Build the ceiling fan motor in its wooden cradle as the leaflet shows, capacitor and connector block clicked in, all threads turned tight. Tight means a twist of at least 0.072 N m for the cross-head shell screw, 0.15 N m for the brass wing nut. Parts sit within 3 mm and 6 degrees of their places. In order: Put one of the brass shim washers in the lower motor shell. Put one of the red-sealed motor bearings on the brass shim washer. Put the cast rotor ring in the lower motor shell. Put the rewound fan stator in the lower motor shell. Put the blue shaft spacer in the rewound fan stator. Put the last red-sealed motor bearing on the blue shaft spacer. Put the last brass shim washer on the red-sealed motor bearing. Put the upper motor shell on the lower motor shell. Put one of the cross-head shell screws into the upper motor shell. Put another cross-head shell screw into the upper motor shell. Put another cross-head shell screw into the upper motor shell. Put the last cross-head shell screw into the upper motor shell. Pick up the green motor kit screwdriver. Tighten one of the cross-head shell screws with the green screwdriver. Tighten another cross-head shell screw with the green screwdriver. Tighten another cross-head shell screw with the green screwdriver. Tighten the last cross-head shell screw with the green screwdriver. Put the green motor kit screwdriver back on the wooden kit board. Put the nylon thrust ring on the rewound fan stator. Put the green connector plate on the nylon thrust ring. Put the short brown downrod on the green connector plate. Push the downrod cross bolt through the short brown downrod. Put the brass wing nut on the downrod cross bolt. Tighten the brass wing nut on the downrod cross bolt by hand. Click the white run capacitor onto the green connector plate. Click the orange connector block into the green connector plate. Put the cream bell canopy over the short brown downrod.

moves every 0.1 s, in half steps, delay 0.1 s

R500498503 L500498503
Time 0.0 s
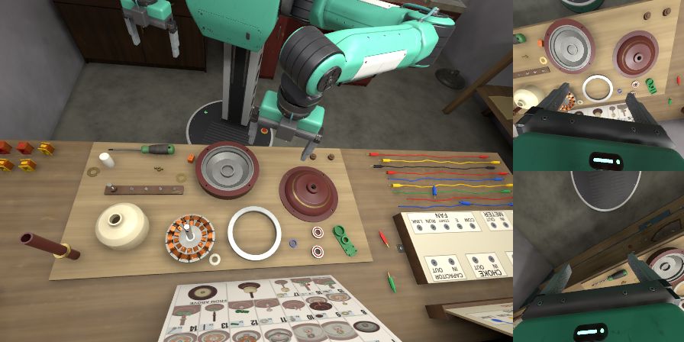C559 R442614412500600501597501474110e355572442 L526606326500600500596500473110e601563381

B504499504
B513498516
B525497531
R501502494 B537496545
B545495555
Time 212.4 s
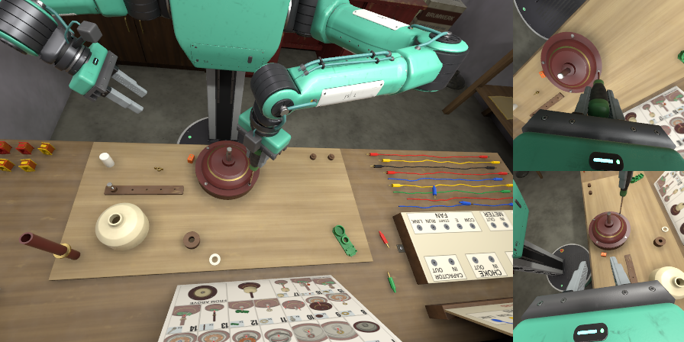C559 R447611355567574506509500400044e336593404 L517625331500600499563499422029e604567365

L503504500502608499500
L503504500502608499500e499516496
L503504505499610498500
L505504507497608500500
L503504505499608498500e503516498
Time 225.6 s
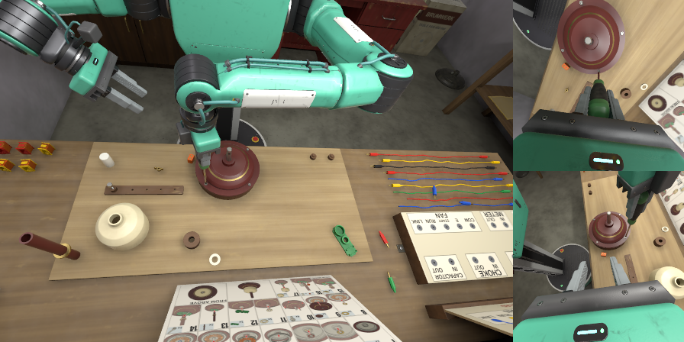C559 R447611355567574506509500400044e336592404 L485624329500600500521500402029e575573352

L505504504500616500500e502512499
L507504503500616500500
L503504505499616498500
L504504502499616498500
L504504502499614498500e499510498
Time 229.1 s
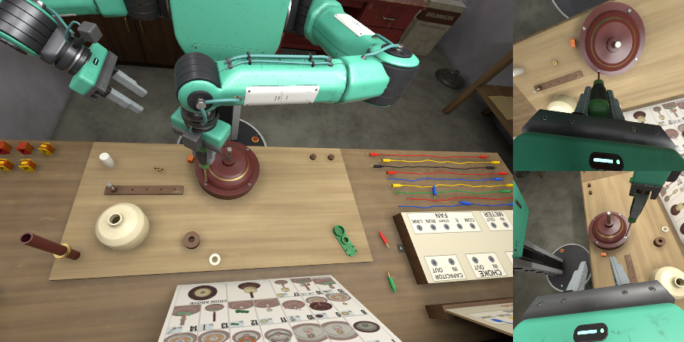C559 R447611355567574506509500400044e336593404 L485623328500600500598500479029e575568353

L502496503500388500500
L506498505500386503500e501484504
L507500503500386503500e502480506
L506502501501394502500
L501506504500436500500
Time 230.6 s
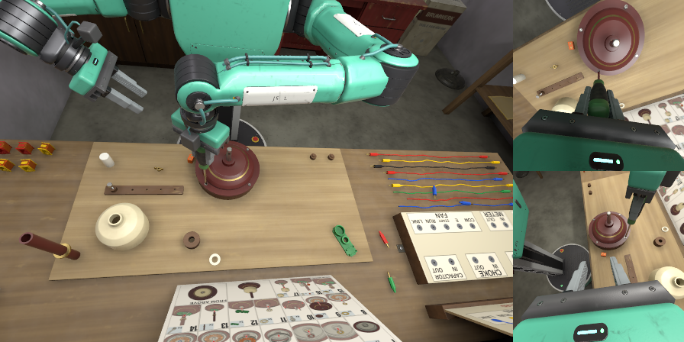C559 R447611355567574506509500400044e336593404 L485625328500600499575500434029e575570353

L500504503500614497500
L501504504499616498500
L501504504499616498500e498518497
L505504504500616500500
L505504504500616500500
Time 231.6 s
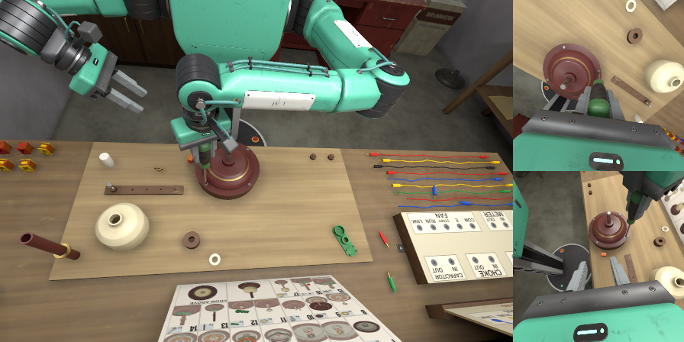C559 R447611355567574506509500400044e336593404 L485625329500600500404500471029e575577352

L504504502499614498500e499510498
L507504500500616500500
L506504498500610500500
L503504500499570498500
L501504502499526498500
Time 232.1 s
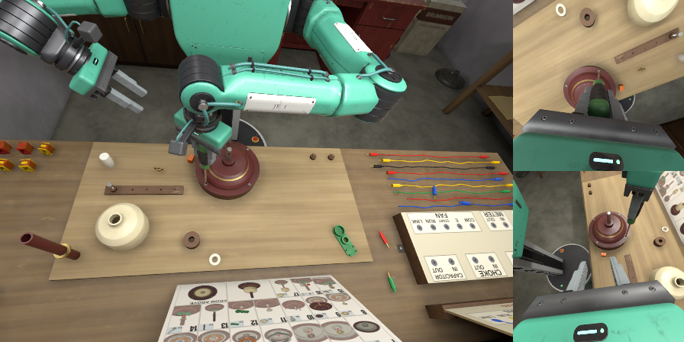C559 R447611355567574506509500400044e336593404 L486625329500600500419500558029e576580351

hold
hold
L503496500500496500500
L501488502500482500500e498486501
L503488505498446501500
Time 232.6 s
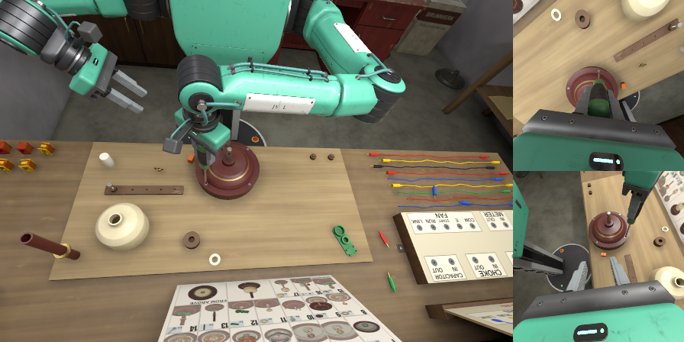C559 R447611355567574506509500400044e336593404 L486624328500600501416500555029e575579352

L502492506498408501500
L500496503500390500500
L497498502500388500500e493488500
L497498502500386500500
L501498502501388502500e498488501
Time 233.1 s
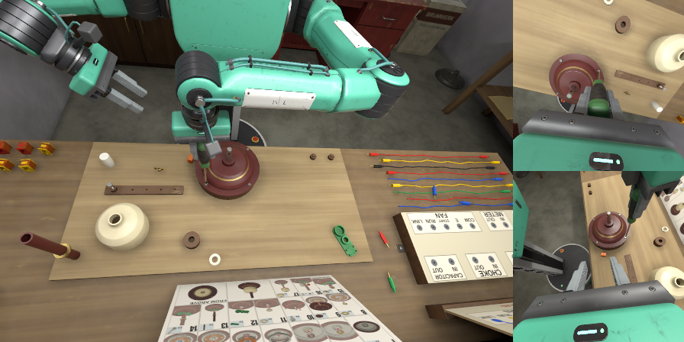C559 R447611355567574506509500400044e336593404 L485623329500600500407500462029e575576352

L501498502501388502500
L503498500501386502500
L500498500500386500500e496490501
L499498498500386500500
L500496503498386501500e497482502
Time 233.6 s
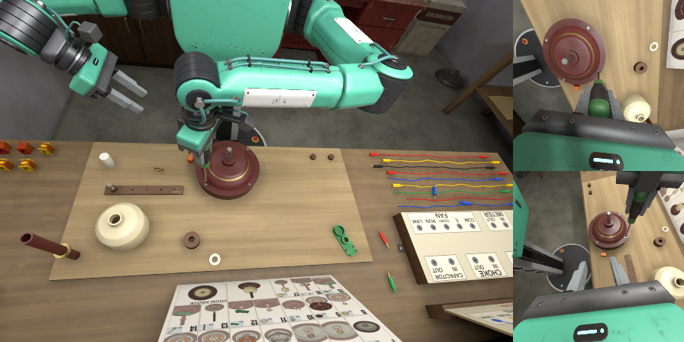C559 R447611355567574506509500400044e336592404 L485623328500600500487500401029e575573352

L504498502500388503500
L504496499501384502500e500486503
L504498499501386502500
L500498500500386500500e498482504
L503498500501386502500
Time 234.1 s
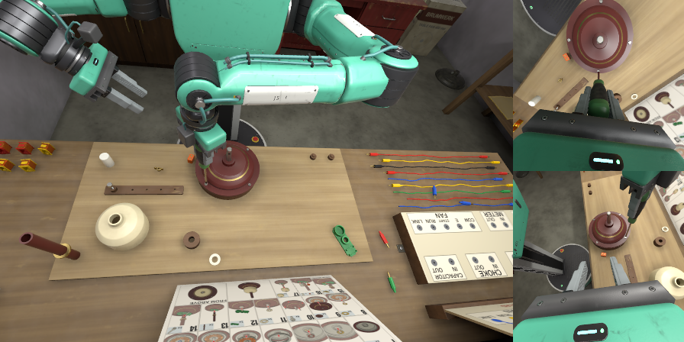C559 R447611355567574506509500400044e336593404 L485623328500600500580500440029e575568353

L504496499501386502500
L507498500501386502500e501482504
L504498502500386500500
L503496505498386501500
L502500506498386501500e499480506
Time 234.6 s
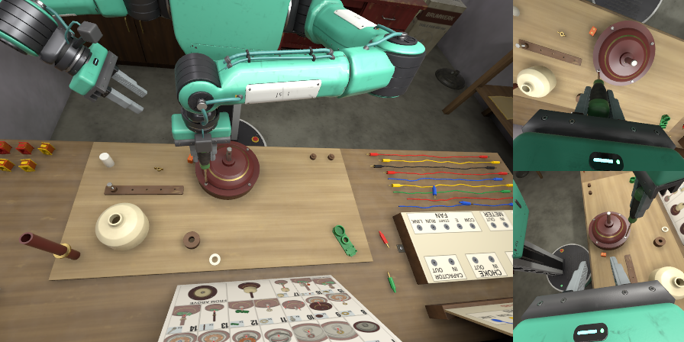C559 R447611355567574506509500400044e336593404 L485623328500600500591500541029e575563354

L504502502501396502500
L504506502501436502500
L501510502500490500500
L503506500500548500500
L498502501499592498500e498520494
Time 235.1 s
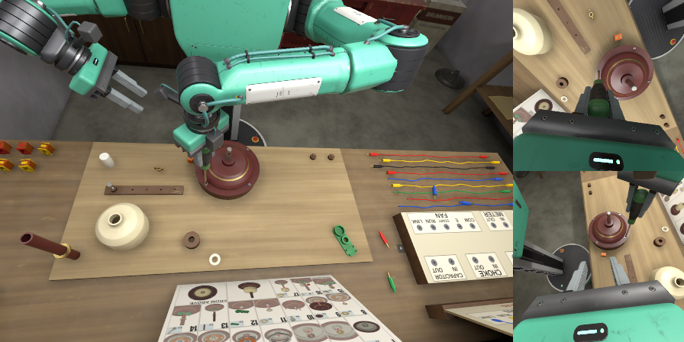C559 R447611355567574506509500400044e336593404 L486625328500600500573500569029e575562355

L498502501499612498500
L500502503499616498500e498522494
L501502502500616500500
L501502502500618500500e502520496
L501502502500616500500
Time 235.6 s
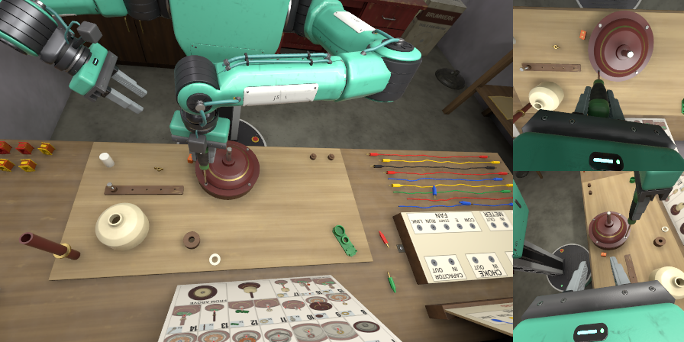C559 R447611355567574506509500400044e336593404 L485625328500600500596500471029e575567353

L501502504499616498500
L501504504499616498500e497520495
L501504504499614498500
L502504506499614498500e500516497
L504504502500616500500
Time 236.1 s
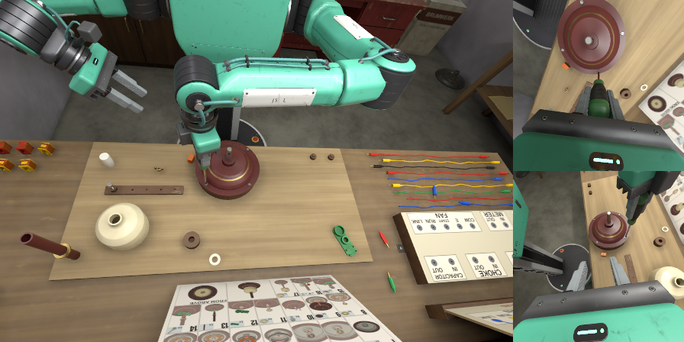C559 R447611355567574506509500400044e336593404 L485625329500600500523499403029e575571352

L505504504500618500500
L503504505499616498500e500516497
L502504503499616498500
L505504504499616498500
L505504504499618498500e502514499
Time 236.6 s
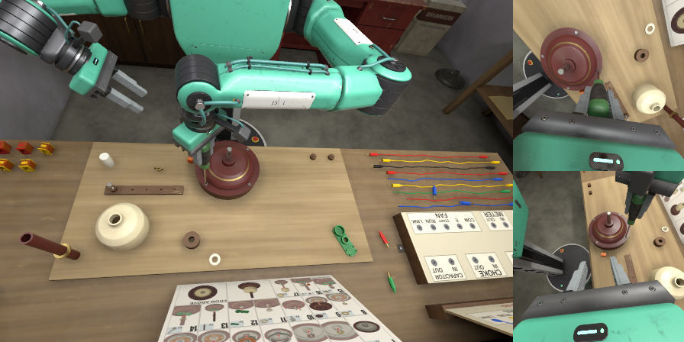C559 R447611355567574506509500400044e336592404 L485625329500600500426500433029e575576352

L504504502499618498500
L504504502499616498500
L504504502499614498500e502512499
L506504498500614500500
L506504498500610500500
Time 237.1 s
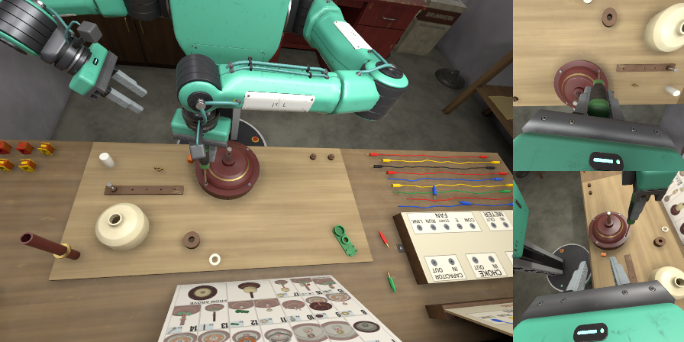C559 R447611355567574506509500400044e336593404 L486625329500600500405500532029e576578352

L505504504497570500500
L502504503497526500500
hold
hold
L503496500500496500500e497494500
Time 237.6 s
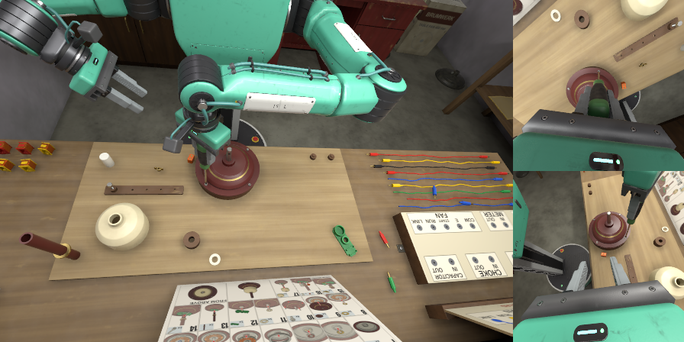C559 R447611355567574506509500400044e336593404 L486625329500600500420500560029e576580352

L501488502500482500500e498488501
L501488502500446500500e496486501
L502494506498408501500e496488501
L499496506498390501500
L498498504500388500500
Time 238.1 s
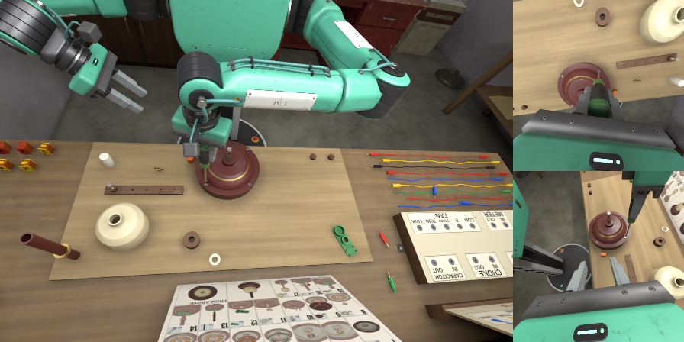C559 R447611355567574506509500400044e336593404 L486624329500600499400500503029e576576352

L501496502501388502500e496486501
L501498502501386502500
L501498502501386502500
L498498501500388500500e493490500
L499496498500388500500
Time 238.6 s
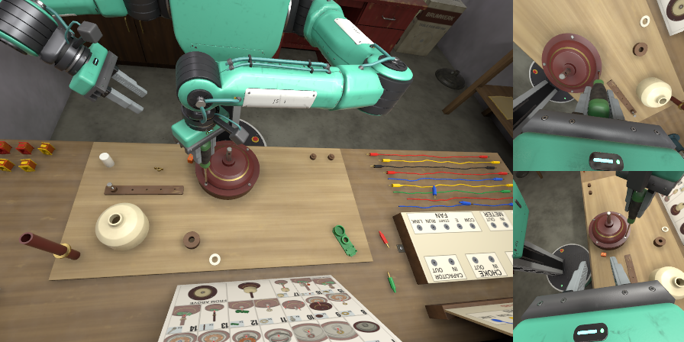C559 R447611355567574506509500400044e336593404 L485624329500600500447500415029e575573352

L502496499501386502500e497484502
L503498500501386502500
L501498502498386501500
L500498500500388500500e497486502
L503498500501386502500
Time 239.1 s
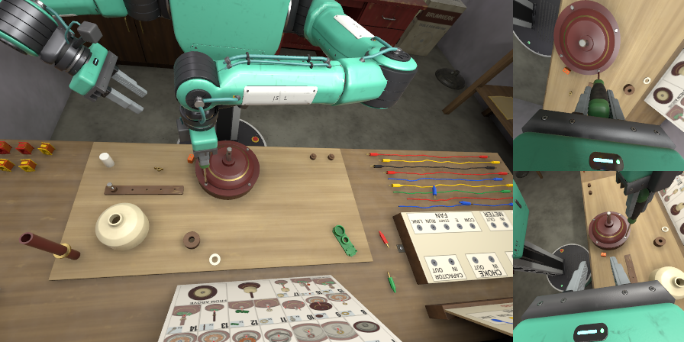C559 R447611355567574506509500400044e336593404 L485624328500600500549500413029e575569353

L504496499501388502500e500484503
L506498501500388503500
L504498502498386501500e498482504
L504498502501384502500
L504496502501384502500e496478505
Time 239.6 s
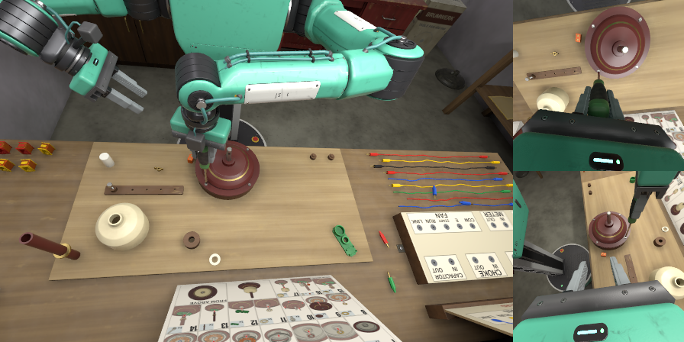C559 R447611355567574506509500400044e336593404 L485623328500600500600500499029e575564354

L506498501501386502500
L504500502501388502500
L501502502500394500500e493482505
L501506502500436500500
L503508505498490501500
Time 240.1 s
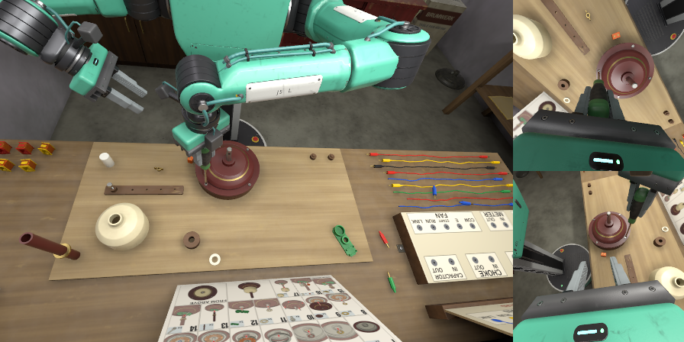C559 R447611355567574506509500400044e336593404 L486624328500600500562500578029e574559355

L505506504498548501500
L502502499500592500500e500524493
L500504500499612498500
L498504501499616498500e495520493
L498504501499616498500
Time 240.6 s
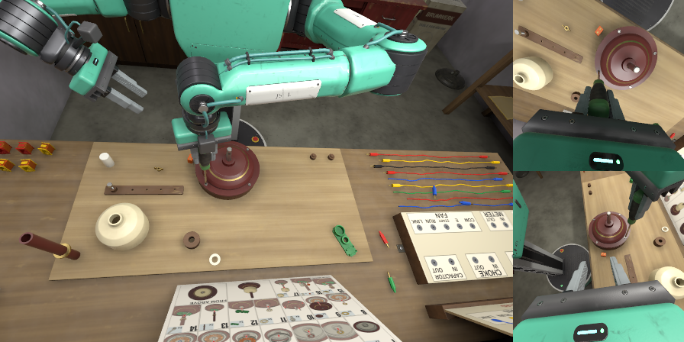C559 R447611355567574506509500400044e336593404 L485625328500600500599500514029e575564354

L500504503499616498500
L500504503499616498500
L501504504499616498500e499520496
L501504504499616498500
L501504504499616498500
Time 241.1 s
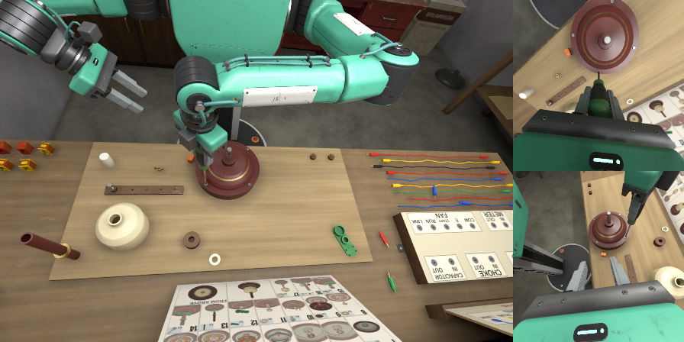C559 R447611355567574506509500400044e336593404 L485625328500600500560500420029e575569353

L504504502500616500500e499520496
L505504504500616500500
L503504505499616498500
L502504503499614498500e498516497
L503504505499616498500
